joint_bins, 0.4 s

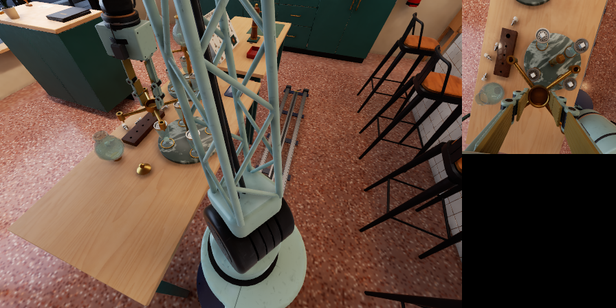R joints 33 13 123 2 44 49, 500 -292 309, 1 2 -100, -99 -13 -1, 53. Torso joints 54. Base. Camera 9 140 727, 24 -58 -78, -93 -38 0

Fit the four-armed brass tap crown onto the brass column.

158 134 115 128 135 113 62 128 128 128 128
